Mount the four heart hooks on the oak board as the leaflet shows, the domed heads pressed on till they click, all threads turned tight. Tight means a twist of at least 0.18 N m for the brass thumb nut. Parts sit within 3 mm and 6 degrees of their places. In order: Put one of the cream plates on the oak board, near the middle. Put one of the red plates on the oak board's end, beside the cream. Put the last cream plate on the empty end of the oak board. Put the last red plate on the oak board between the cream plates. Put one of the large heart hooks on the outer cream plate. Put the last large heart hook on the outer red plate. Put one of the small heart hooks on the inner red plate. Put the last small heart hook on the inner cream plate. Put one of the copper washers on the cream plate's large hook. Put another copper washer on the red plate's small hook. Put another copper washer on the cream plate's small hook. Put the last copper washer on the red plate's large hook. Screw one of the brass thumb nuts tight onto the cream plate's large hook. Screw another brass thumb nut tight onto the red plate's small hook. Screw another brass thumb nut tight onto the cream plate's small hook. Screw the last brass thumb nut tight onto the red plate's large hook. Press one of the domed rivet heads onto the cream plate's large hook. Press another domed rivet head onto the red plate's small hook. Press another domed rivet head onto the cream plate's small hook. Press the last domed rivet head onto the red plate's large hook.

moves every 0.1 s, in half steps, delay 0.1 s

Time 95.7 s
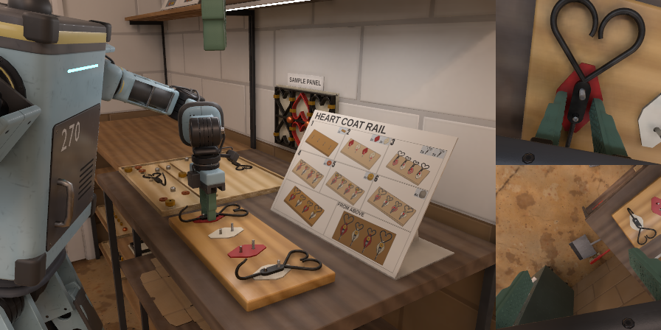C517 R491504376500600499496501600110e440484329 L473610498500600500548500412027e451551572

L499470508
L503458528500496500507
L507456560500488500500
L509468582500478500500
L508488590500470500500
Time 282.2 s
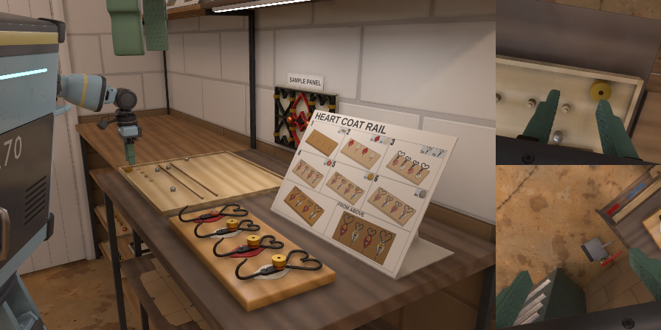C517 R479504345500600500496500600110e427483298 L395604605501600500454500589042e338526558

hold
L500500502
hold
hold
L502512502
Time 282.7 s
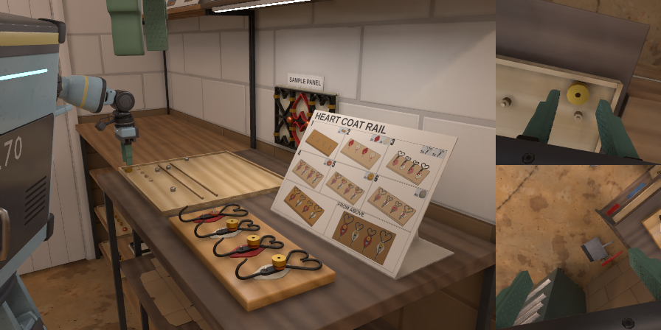C517 R479504345500600500496500600110e427484298 L392606609500600500451500587042e339527559

L502526502502500498500
L502530500
L498526498500500500500
L500518500
L500508500
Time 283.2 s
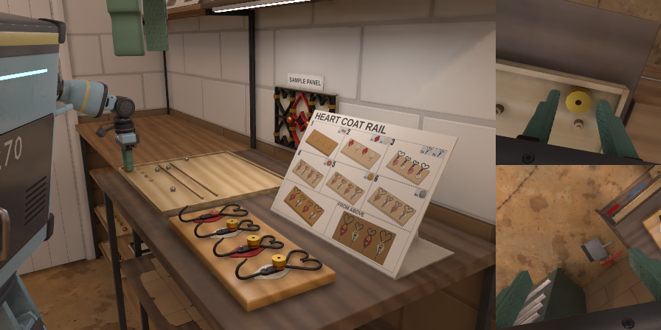C517 R479504345500600499496501600110e427484298 L392611609500600500452500587042e340528559

hold
hold
L500500500500500500474
hold
hold
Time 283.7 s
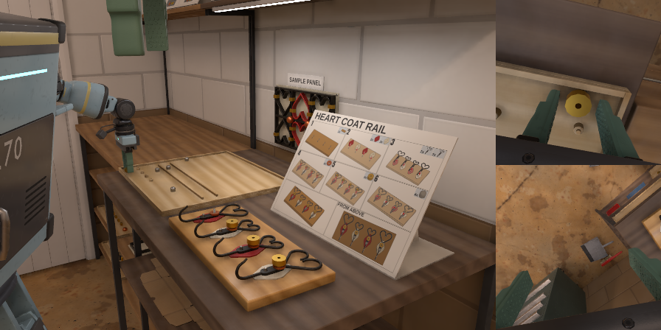C517 R479504345500600499496501600110e427484298 L392612609500600500452500587040e340529560

hold
hold
hold
L508488488
L522478474500498500500
L538478450500488500500e493494497
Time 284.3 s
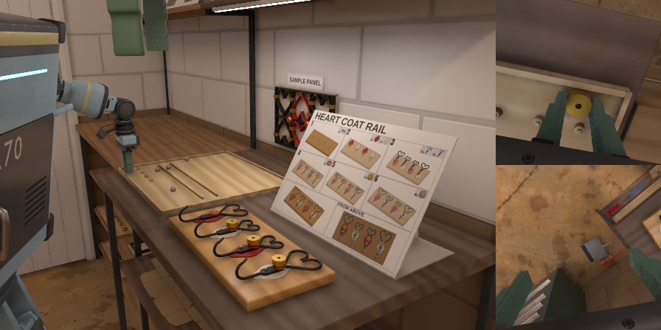C517 R479504345500600499496501600110e427484298 L393611608500600500452500587026e340528560

L552482430500478500500e496498499
L561488420500472500500e505498503
L565492419500468500500e516498509
L562496418498468500500e523502512
L562494418498468500500e529504515
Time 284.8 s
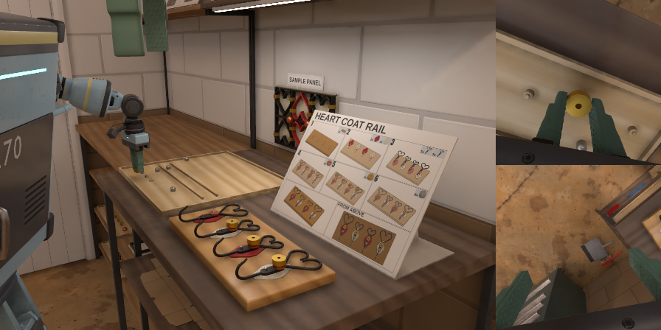C517 R479505345500600499496501600110e427484298 L407607590500600501435499576026e341527560

L563496420500468500500e536504518
L565496419500468500500e542502521
L562494418498466498500e551500521
L562494418498466498500e557498522
L563494420500468500500e569496524
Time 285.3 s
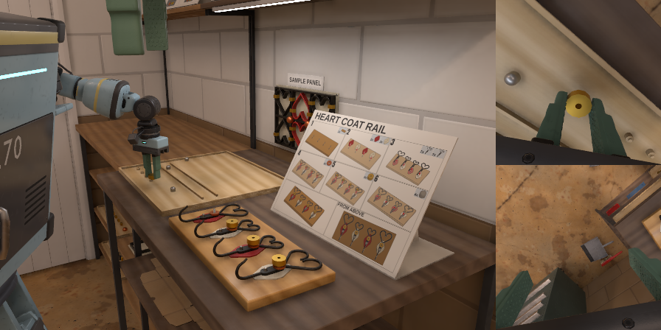C517 R479504345500600499496501600110e427483298 L424606567500600501415500552026e351527565

L563494420500468500500e577494523
L564494417500466500500e587490521
L564496417500466500500
L565492419500468498500
L563494420500468498500
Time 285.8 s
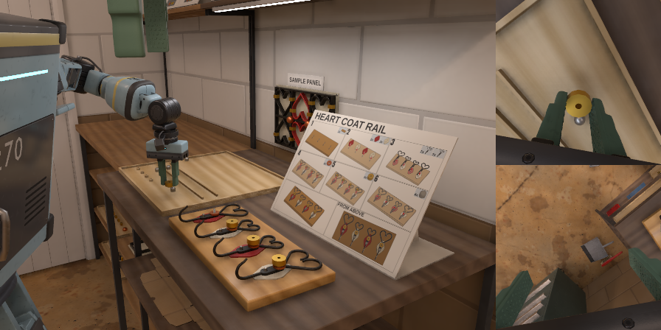C517 R479504345500600499496501600110e427484298 L442605545500600501403500523026e374525571

L563496420498468500500
L562494418498466500500
L562494418500466498500
L562494418500468498500
L563494420500470500500
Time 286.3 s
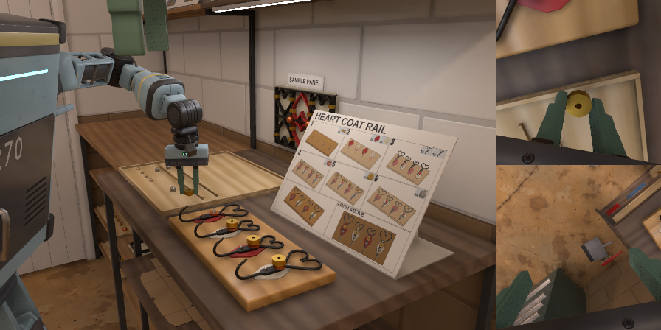C517 R479504345500600499496501600110e427484298 L459603522500600501400500493026e404521569

L559494424500472500500e596490456
L548496438500482498500e572490461
L533496457500492498500
L516500477
hold
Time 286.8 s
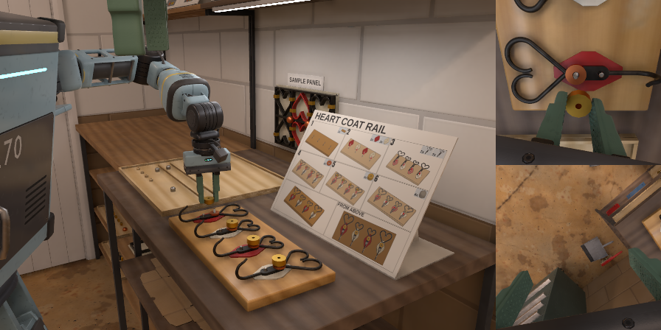C517 R479504345500600499496501600110e427483298 L473602504500600501404500473026e427518558

hold
L500498502
hold
hold
L502500500
L503500495
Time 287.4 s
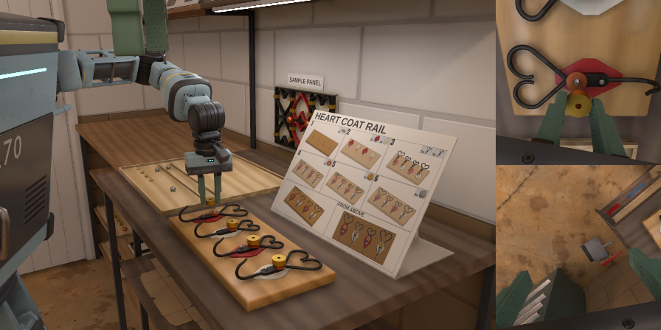C517 R479504345500600499496501600110e427483298 L474602503500600501404500473026e428519558

L505502493
L505502493
L507500493
L507500493
L505502493
